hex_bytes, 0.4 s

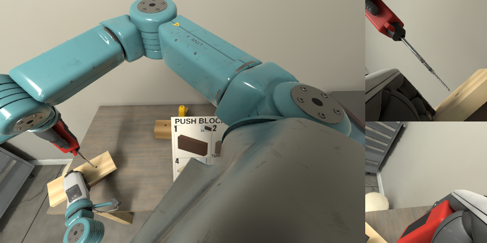R -335 342 231, -1 100 0, -64 -1 77, 35, tips 17 22 124, 21 72 125, 4 72 125. L -372 537 197, -45 71 55, 45 71 -55, 0, tips 22 -45 80, 17 -51 125, 6 -43 74. Base. Head -55 49. Camera 630, 0 76 65, 100 0 0

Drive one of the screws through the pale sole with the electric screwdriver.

7F68148DD8067E17FFCAD7EB7F4800800800800800800800800800800800800800FFF7F780D7FB800800800800800800800800800800800
